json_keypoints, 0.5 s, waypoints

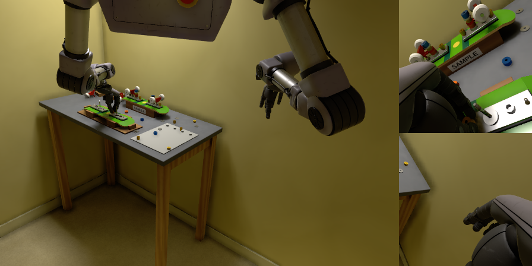R 306 -329 1006, 0 0 -100, 100 0 0, 96, tips 15 -12 123, 26 105 124, 5 106 125, -16 106 122, -40 102 103. L 523 363 846, 0 1 -100, -95 32 1, 5, tips 16 -37 124, 21 -56 125, 5 -58 125, -11 -40 62, -27 -38 56. Base. Camera -693 -130 1348, 90 4 -43, 9 -99 8
{"right": {"points": [306.2, -329.2, 1125.8, 248.2, -329.1, 1005.8, 364.2, -329.1, 1005.8], "thumb": [15.0, -12.0, 123.1], "index": [25.9, 105.4, 124.4], "middle": [5.0, 106.3, 125.3], "ring": [-16.1, 106.2, 121.7], "little": [-39.7, 102.0, 103.2]}, "left": {"points": [523.5, 361.6, 966.0, 511.3, 367.1, 846.1, 534.7, 359.1, 845.9], "thumb": [16.1, -37.1, 123.8], "index": [21.2, -55.9, 124.8], "middle": [5.0, -57.6, 124.5], "ring": [-11.4, -40.0, 61.7], "little": [-27.1, -37.7, 56.0]}, "base": [0.0, 0.0, 0.000]}

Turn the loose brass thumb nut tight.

{"right": {"points": [306.4, -329.3, 1125.9, 248.5, -329.3, 1005.9, 364.5, -329.3, 1005.9]}, "left": {"points": [523.5, 363.6, 966.7, 520.1, 373.4, 846.7, 526.6, 354.5, 846.6], "thumb": [15.9, -50.1, 118.8], "index": [21.2, -49.7, 122.7], "middle": [5.0, -51.3, 121.4], "ring": [-11.4, -41.0, 57.0], "little": [-27.1, -38.7, 52.9]}, "base": [0.1, -0.2, 0.000]}
